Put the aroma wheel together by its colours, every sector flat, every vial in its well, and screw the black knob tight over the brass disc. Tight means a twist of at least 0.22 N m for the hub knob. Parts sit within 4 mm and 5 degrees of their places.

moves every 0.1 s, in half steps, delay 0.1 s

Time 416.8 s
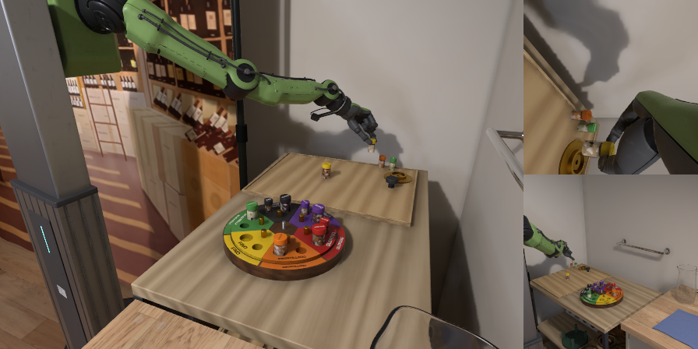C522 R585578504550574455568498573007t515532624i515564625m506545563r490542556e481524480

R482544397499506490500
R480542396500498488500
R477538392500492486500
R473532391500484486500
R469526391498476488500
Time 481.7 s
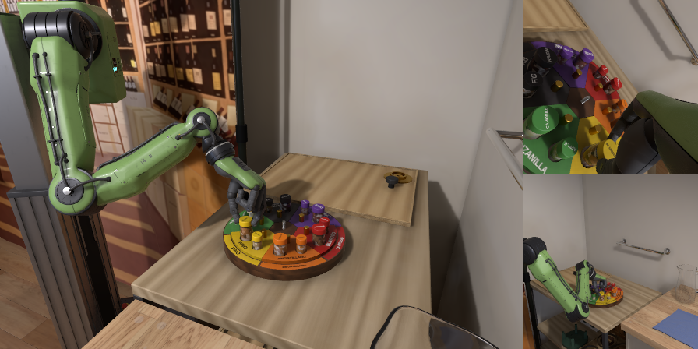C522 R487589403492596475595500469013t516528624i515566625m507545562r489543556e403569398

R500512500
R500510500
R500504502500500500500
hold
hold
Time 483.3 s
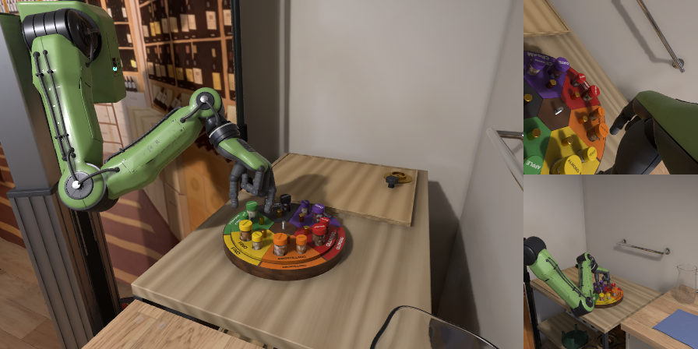C522 R491575398492595471593496463044t515507625i515588626m507543569r489542560e410565396

R546430423493526493500t500485498i500514497r500499504
R546432421495526491500r500499503
R545434417496528488500
R545434415500530488500i500503499m500500501
R545436413502530488500
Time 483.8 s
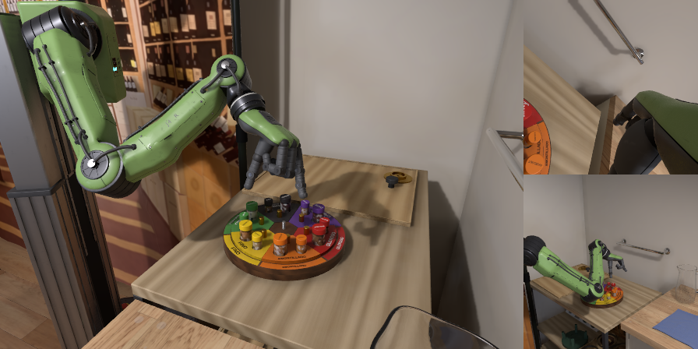C522 R503557378492595469581488442070t515487623i515602625m507543574r490540566e425553389

R543440412504530485500
R538442410506532483500
R534442409508532481500
R532446409510532481500
R529450411511530480500
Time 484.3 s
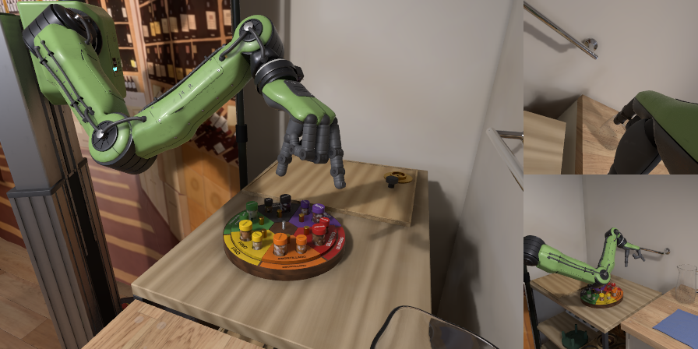C522 R514542355497597477560483421072t515487623i515604624m507543574r490540566e436539384

R525456414513530478500
R521460416513530478500
R515466419513528478500
R512470422515528478500
R508474426515528476500
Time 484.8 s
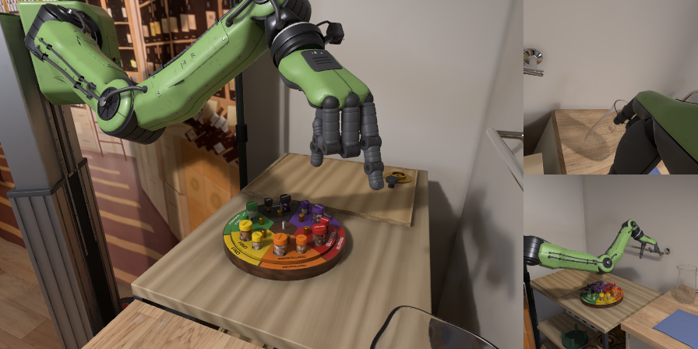C522 R520532334510599489534486407072t515487623i515604624m507543574r490540566e444525381

R507476428515526476500
R503480431513524476500
R499480436513524476500
R499484446511522476500
R498486454509518479500
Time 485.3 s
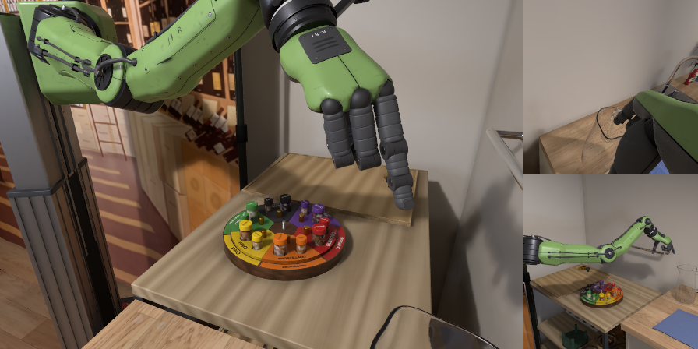C522 R522526317530595499510495401072t515487623i515604624m507543574r490540566e446512379

R497490466508514485500
R499494478505508489500
R501496490501504494500
R499498496
hold
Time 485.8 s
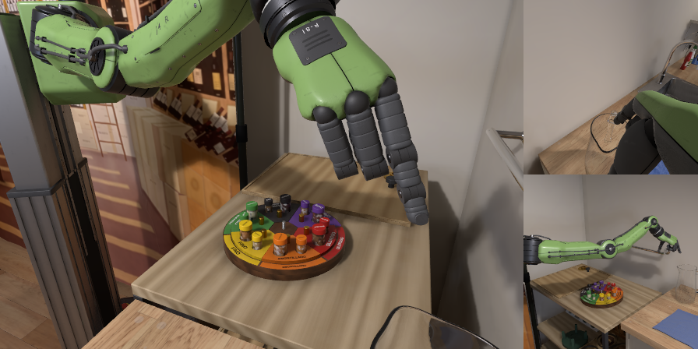C522 R522524310540592500501500400072t515487623i515604624m507543574r490540566e446506377

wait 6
B500500501
B500500506
B500500516
B500500528
R503500504 B500500540
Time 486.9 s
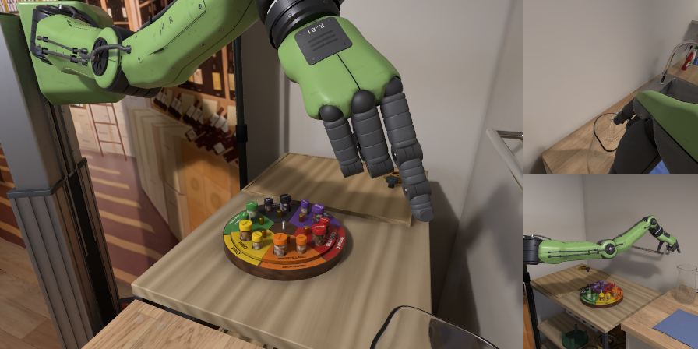C522 R524524312540592501503500400072t515487623i515604624m507543574r490540566e448506379

R503500506 B500500549
R503500506 B500500557
B500500564
R501498504 B500500571
B500500577
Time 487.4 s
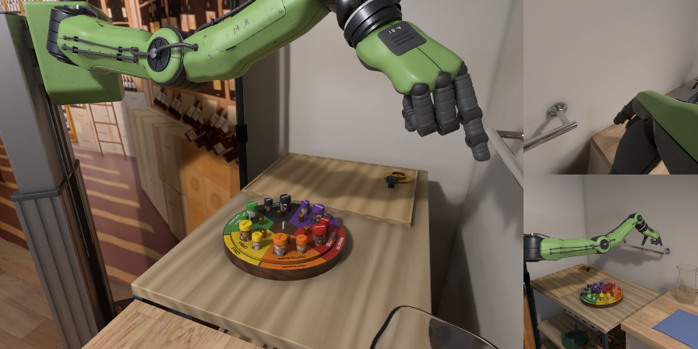C522 R552524344539592508521500402072t515487623i515604624m507543574r490540566e464506395

B500500581
B500500584
B500500585
B500500585
B500500583
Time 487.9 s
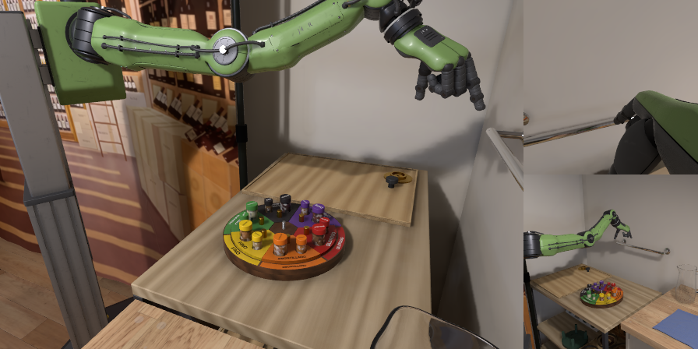C522 R583524403535592519548500412072t515487623i515604624m507543574r490540566e484506427

B500500580
B500500575
B500500570
B500500562
B500500554
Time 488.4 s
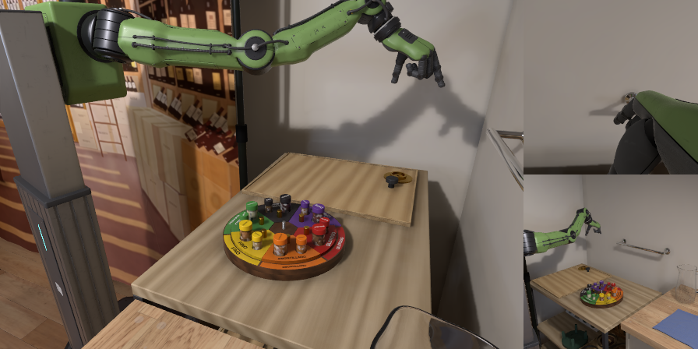C522 R595524466529592528570500429072t515487623i515604624m507543574r490540566e494506462

R500500498 B500500545
B500500536
R501498496 B500500525
R501498496 B500500514
R501498494
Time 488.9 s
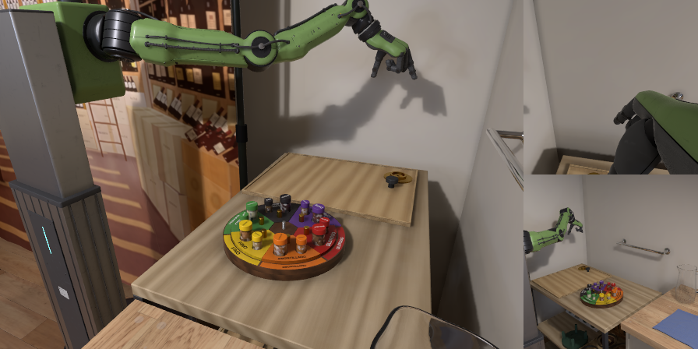C522 R594524501524592531580499440072t515487623i515604624m507543574r490540566e495506481

hold
hold
hold
hold
hold
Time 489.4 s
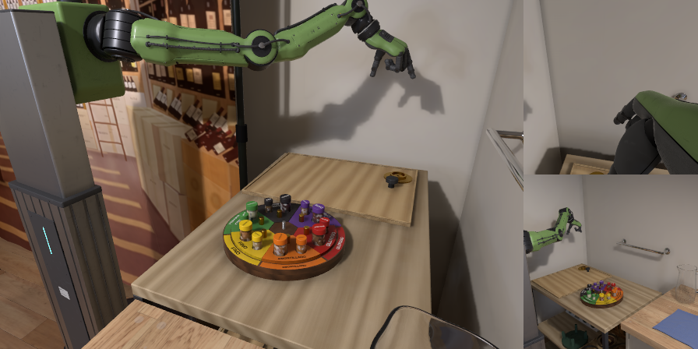C522 R594524502524592532581500441072t515487623i515604624m507543574r490540566e495506482

hold
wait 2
R500508500e500508500
R500520500e500520500
R498534500e500534500
R500544500e500544500
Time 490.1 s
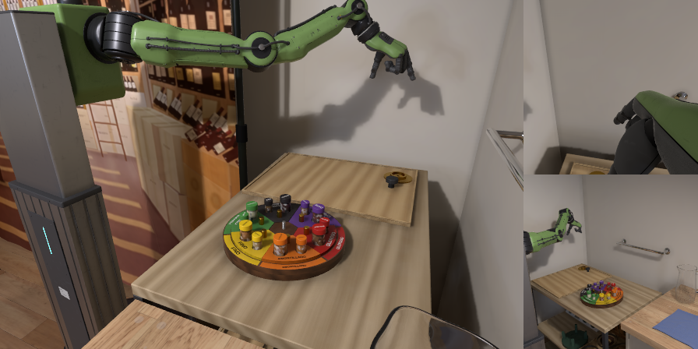C522 R594526502524592532581500441072t515487623i515604624m507543574r490540566e495507482

R500554500e500550500
R498558500e500552500
R498554500e500552500
R498548500e500548500
R498546500e500548500
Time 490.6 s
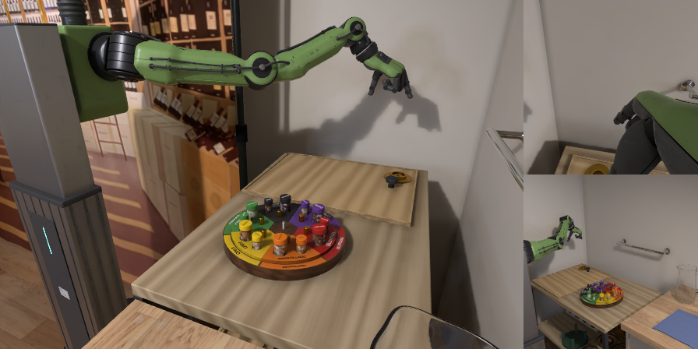C522 R594540502524592531581500441072t515487623i515604624m507543574r490540566e495520482

R498546500e500546500
R498548500e500548500
R498548500e500548500
R498548498e500548500
R498546498e500546500
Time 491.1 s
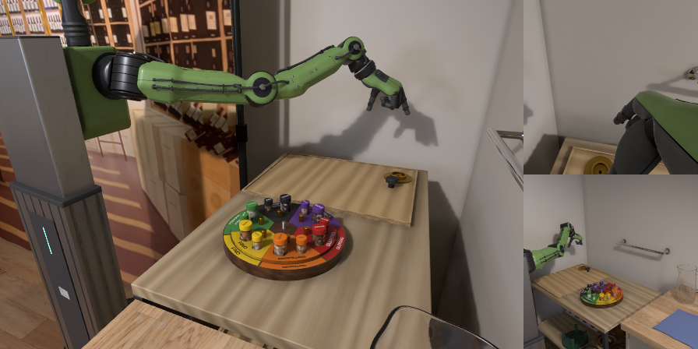C522 R594552502524592531581500441072t515487623i515604624m507543574r490540566e495532482

R498548498e500548500
R498546500e500546500
R500542500e500546500
R500530500e500538500
R498518500e500524500
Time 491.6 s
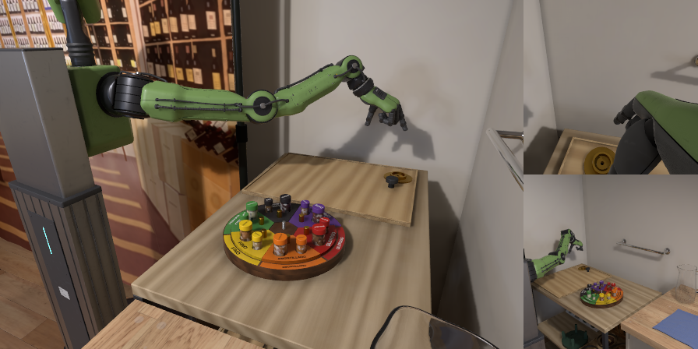C522 R594564502524592532581500441072t515487623i515604624m507543574r490540566e495545482

R498504500
hold
hold
R500502500
hold
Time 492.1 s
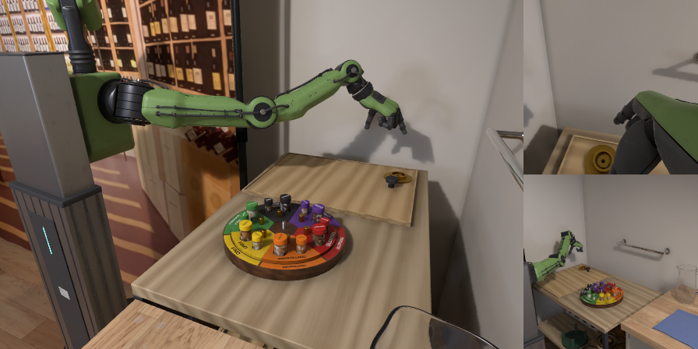C522 R594566502524592532581499441072t515487623i515604624m507543574r490540566e495548482

hold
hold
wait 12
R500518502498502500500
R501538504498502502500
R501560508497502504500
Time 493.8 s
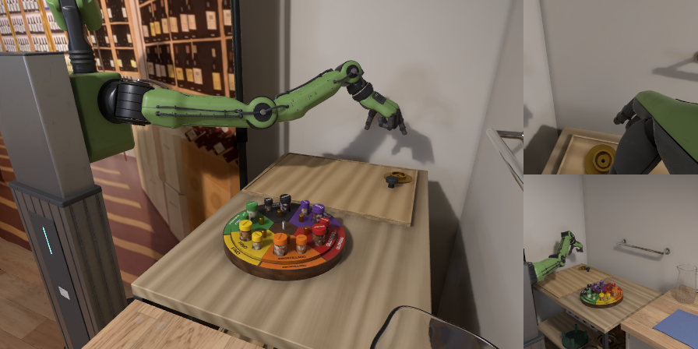C522 R594567502524592531580499441072t515487623i515604624m507543574r490540566e495548482

R501570508497502504500
R499578508494500503500
R499578504494498503500
R499576504496500503500
R500570502
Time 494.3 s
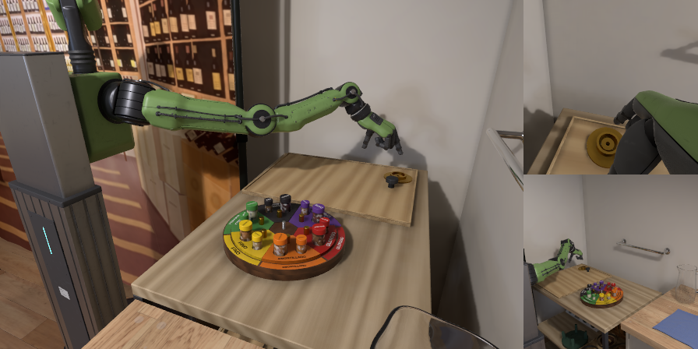C522 R594585503521594528580500440072t515487623i515604624m507543574r490540566e494554484

R500562502
R500550500
R498538500
R498524500
R498512500
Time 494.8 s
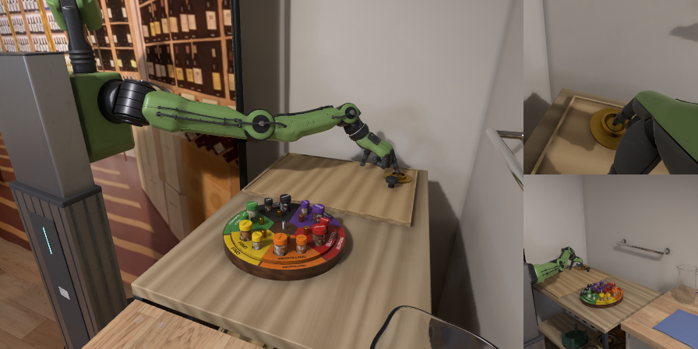C522 R594600504521594527580500440072t515487623i515604624m507543574r490540566e493558485

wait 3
Ri500502499
hold
hold
Ri500503499
Ri500504498
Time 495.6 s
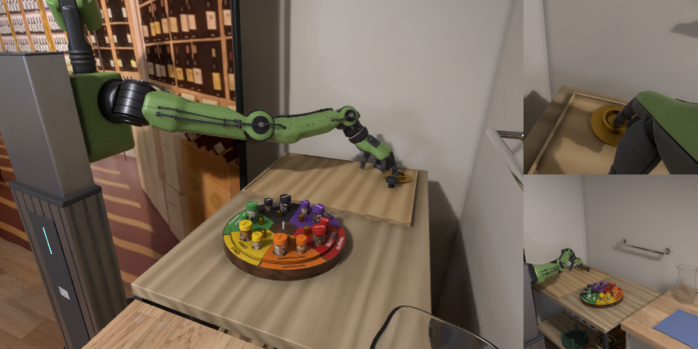C522 R594602504521594527580500440071t515487623i515603624m507543574r490540566e492559485

hold
hold
Ri500504498
hold
Ri499505498
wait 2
R498500502i500501499
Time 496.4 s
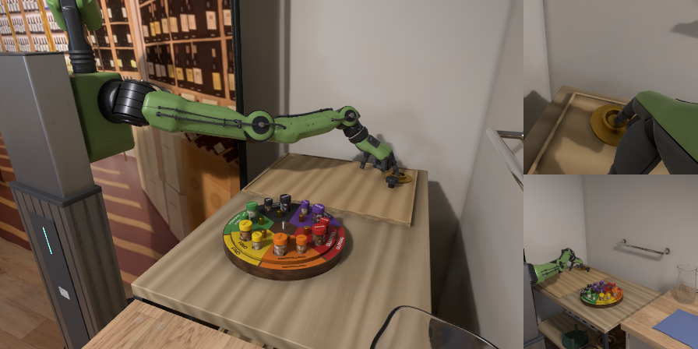C522 R594602504521594527580500440073t515487623i515607623m507543574r490540566e492559485

R491500505500504500500i500499500
R481500509500510500500
R469500512500516500500
R458502516500518500500i500503499
R450502519500518500500i500503499
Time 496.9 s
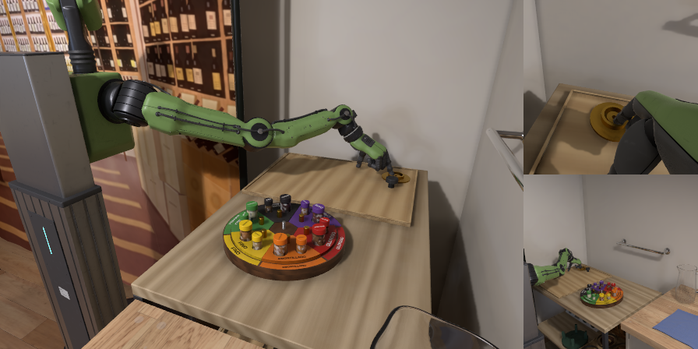C522 R590601506523594525575500434071t515487623i515603624m507543574r490540566e491564483

R448500517500516502500i500503499
R450500517500514502500
R450500515500512500500
R450500515500512500500i499499500
R449498513500510502500
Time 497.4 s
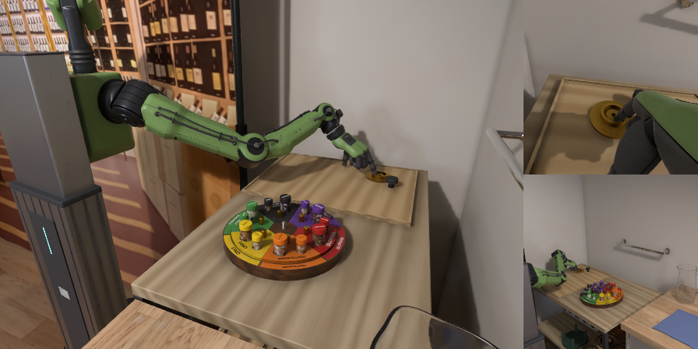C522 R577602509527594522566499425074t515487623i516608623m507543574r490540566e487575478

R451498513500510502500i499498501
R449500513500508500500i499497501
R449500513500506500500
R453494512500506502500
R471478508500504502500i499497501
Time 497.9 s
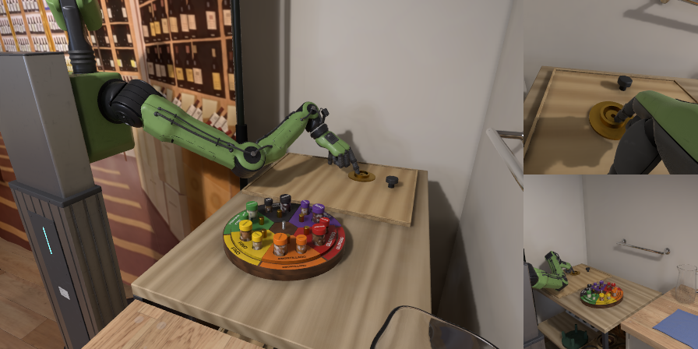C522 R564602512528594520560499420073t515487623i516607623m507543574r490540566e484581475

R486462504
R498458500
R500464500i500501500
R500472500
R500478500500498500500
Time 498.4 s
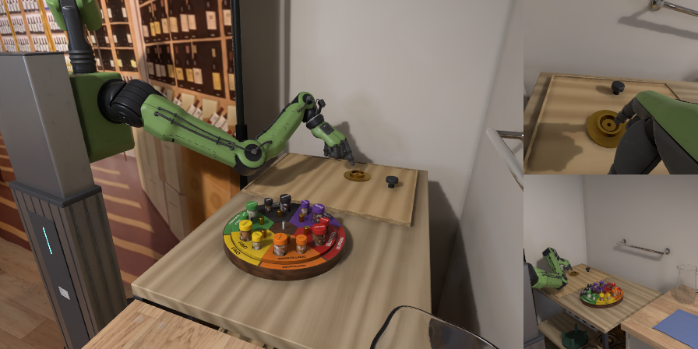C522 R562593513528594520559500419072t515487623i515605624m507543574r490540566e485579475

hold
hold
R500500500
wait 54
Ri501501500
Ri502501500m499500505
Ri505501500m499503523
Ri507501500m498525543
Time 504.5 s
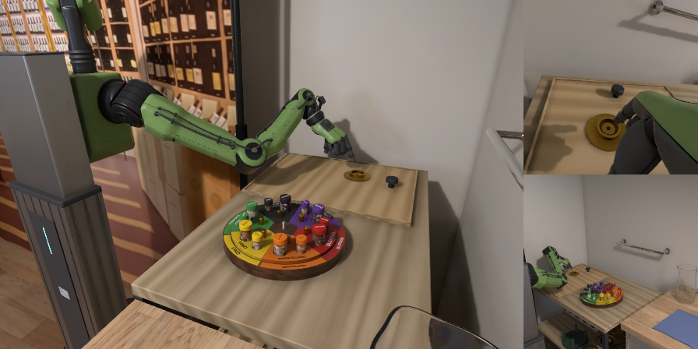C522 R562591513527594520560500420072t515487623i516605624m506543576r490540566e486578476

Ri506501500m500557542
Rm501557524
Rm502533505
Rm501513499
hold
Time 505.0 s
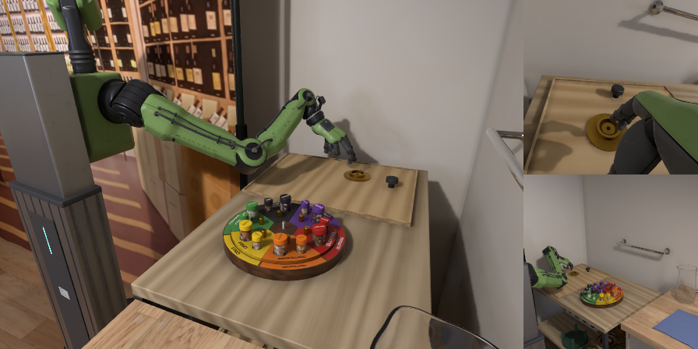C522 R562591513527594520560500420096t515487623i523605625m506601626r490540566e486578476

hold
hold
R500500500500500498500t500503501i501499500m500498500
R508502497499496492500t500514502i501490501m500490501
R517502494498492484500t500516501i500489500m500487500
R529504488497486474500t500513500i500491499m500488500
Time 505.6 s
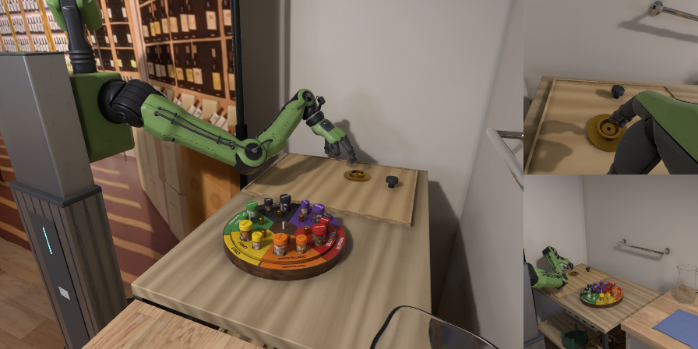C522 R562591513529593520560498420094t515492624i524600626m506602625r490540566e485578475

R533504488496482470500t500510500i500491500m500488500
R534504485496478468500t500507500i500490500m500489500
R535504487496476468500t500506500i500495500m500495500
R533502488494474471500i500496500m500497500
R530500486494472473500t500503500i500499500m500498500
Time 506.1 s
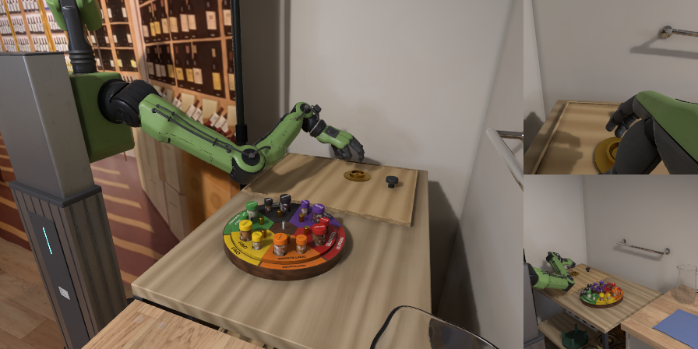C522 R571592510548584524570479432059t515510624i524584625m506584625r490540566e484580461

R526500486493472475500t500510499i500495500m500494499r500500498
R524500485491470477500t500502500i500498500m500498500r500500501
R522500485489468479500t500497500i500499500m500501500r500500501
R520498485489466481500i500501500
R518498485490466483500t500497500
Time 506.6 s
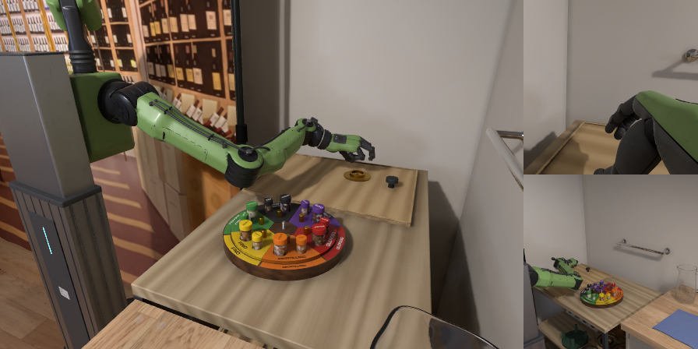C522 R579592506558575532578459453051t515515624i524581626m506580625r490540566e483574446

R515496488488466487500i500501500
R513496488485464490500
R511496490483464492500
R509496491483464496500
R507496491484466498500
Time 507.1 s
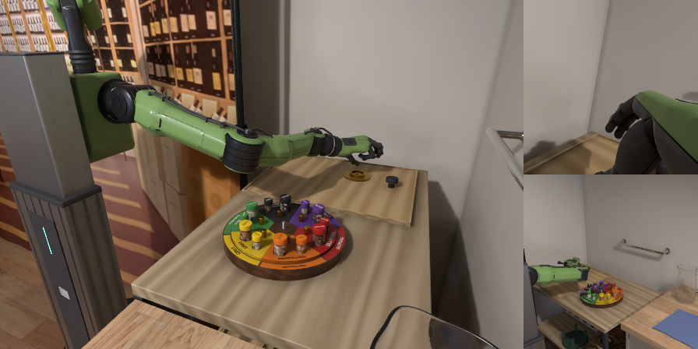C522 R582591504555573541583446485055t515512624i524582626m506582625r490540566e484559435

R505496491482466502500
R501496494480466505500
R499494494479466507500
R497494496479468509500
R496494497477470511500
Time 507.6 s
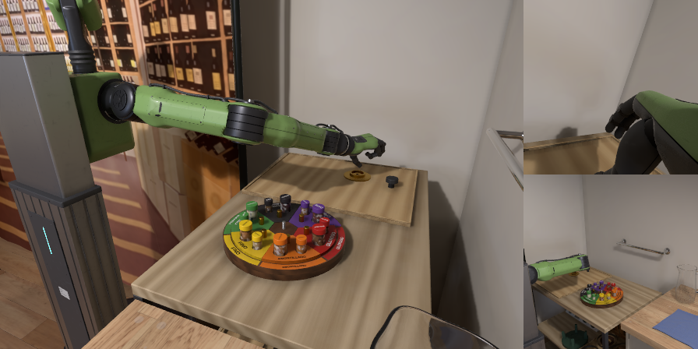C522 R583591502541581543583448519055t515512624i524582626m506582625r490540566e487542435

R494494499478470513500
R494492499476472515500
R492494499476474515500
R490494501474476518500
R488494502474478520500
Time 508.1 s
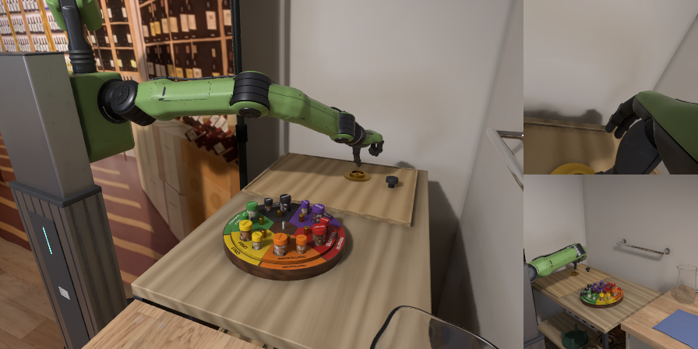C522 R581590501521592533579464550055t515512624i524582626m506582625r490540566e491528444

R488492504472480520500
R486494504474482520500
R486494504476486517500
R486496504480488515500
R490496503483492512500
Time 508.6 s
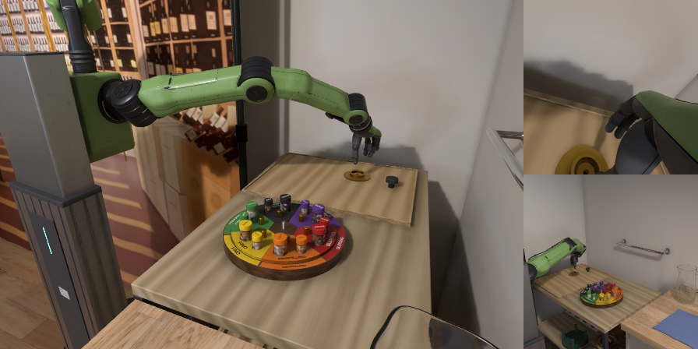C522 R577589500500599514573491568055t515512624i524582626m506582625r490540566e494522459

R492498503487494510500
R496498501
hold
hold
hold
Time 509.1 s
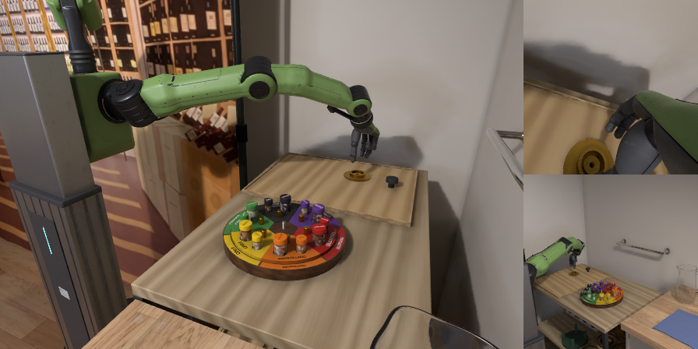C522 R575588501493600504570502572055t515512624i524582626m506582625r490540566e494522466

hold
hold
R498512500498500498500
R498524500497500496500
R498538500497500492500
R498544500497502492500
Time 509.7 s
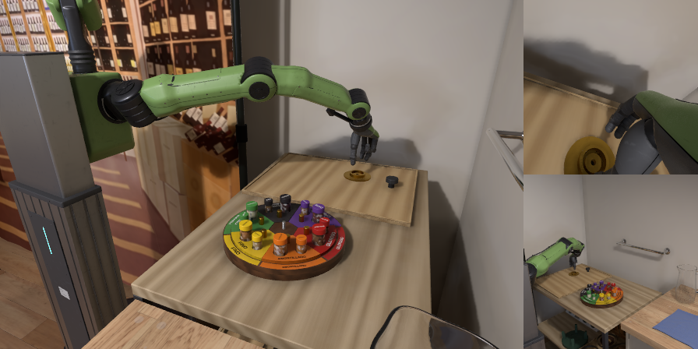C522 R575591500495600503570501572055t515512624i524582626m506582625r490540566e495522466

R496544501497504492500
R498538502497506494500
R498530502497506494500
R498522502497506496500
R498512500
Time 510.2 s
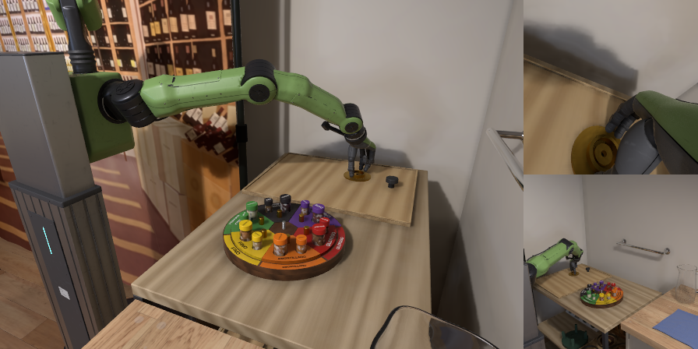C522 R575601501500600501572499569055t515512624i524582626m506582625r490540566e495524465

hold
hold
hold
R500500500t500504500i500496500m500496500
Rt500505500i500495500m500495500
Rt500505500i500495500m500495500
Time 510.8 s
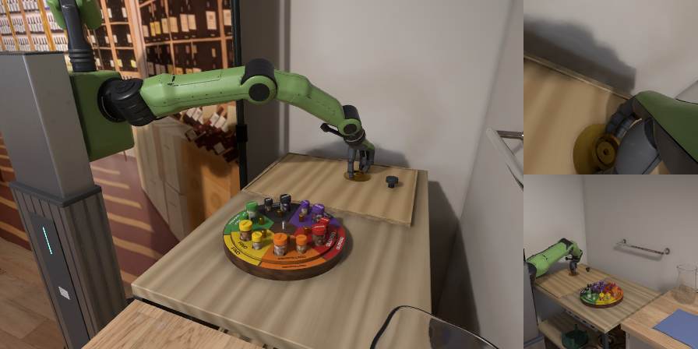C522 R575602500501600500573499568052t515513624i524580626m506580625r490540566e495524465

Rt500505500i500495500m500495500
Rt500504500i500499500m501500500
R500500500t500504500m500501500
Rt500506499i500495499m500496499r500500499
Rt501519496i499488498m499488497r500500497
Rt503531491i498482496m499483495
Rt503534490i498481496m500483495r500500497
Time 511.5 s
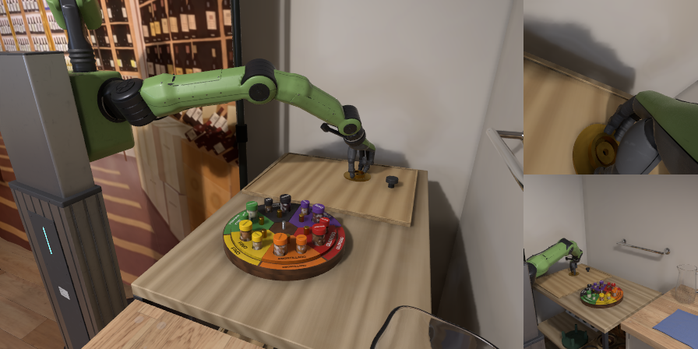C522 R575602500501600500573499568042t515518624i524576625m506575625r490540564e495524465

Rt503535489i498480495m500482494r500500497
Rr500500497
Rr500500497
Rr500501497
hold
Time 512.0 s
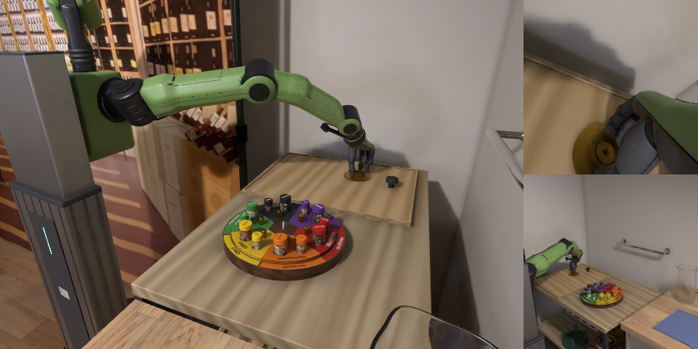C522 R575602500501600500573499568041t515519624i524575625m506575625r490540559e495524465

hold
R500486500502498502500t504535489r500501498
R498472502503494506500
R492458515503484504500
R484450528500472500500
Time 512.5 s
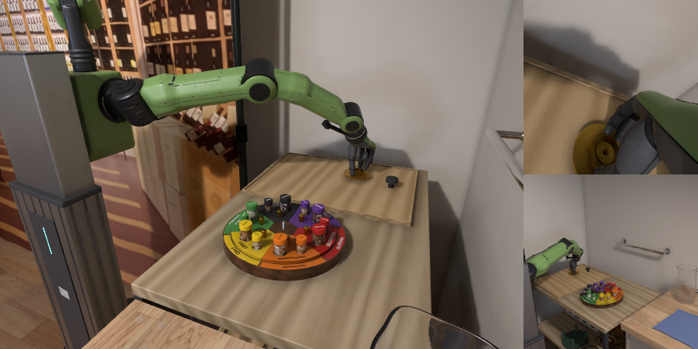C522 R574599501498600501571500570041t515519624i524575625m506574625r490542556e495523465

R473454538500466498500
R467464543498464498500
R460474546498462498500
R454478547500462498500
R450480547502462500500
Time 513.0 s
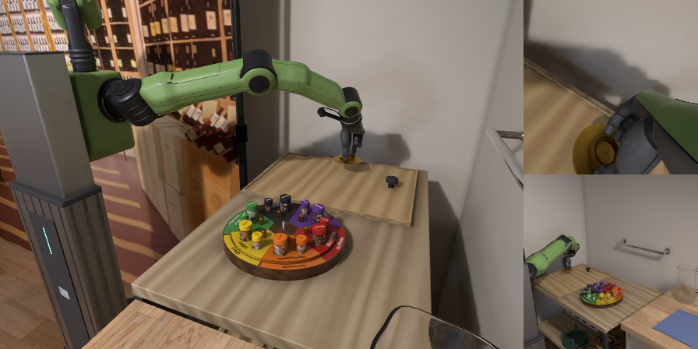C522 R567590511500600500546500589041t515519624i524575625m506574625r490542556e494518466

R446482546500462500500
R442484548500462500500
R438486549500462500500
R434486547502462500500
R429486546502462500500
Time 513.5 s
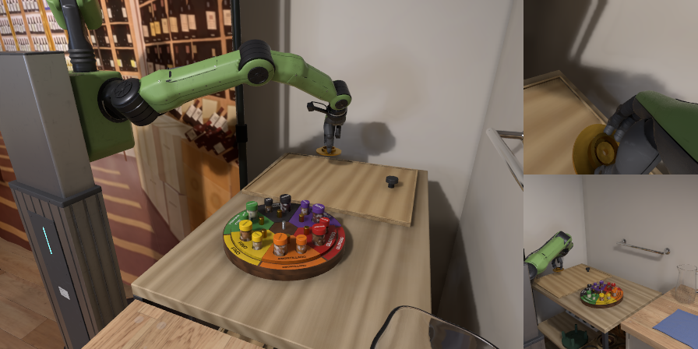C522 R553587523500600500514500599041t515519624i524575625m506574625r490542556e493512468

R425486544502462502500
R419486545500462502500
R415486544501464504500
R413484540503466504500
R411486532503470506500
